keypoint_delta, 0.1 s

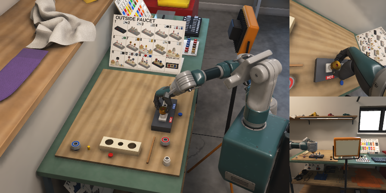R 83 1049 1291, 1 100 1, -74 0 67, 27, tips 15 25 124, 24 67 125, 6 67 125, -10 43 56, -22 42 51. Base. Camera 1152, 0 60 80, 100 0 0

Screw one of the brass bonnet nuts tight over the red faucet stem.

R501501501488499509510499489t501520494i498490497m500489496r500500500l500500500 B500500500
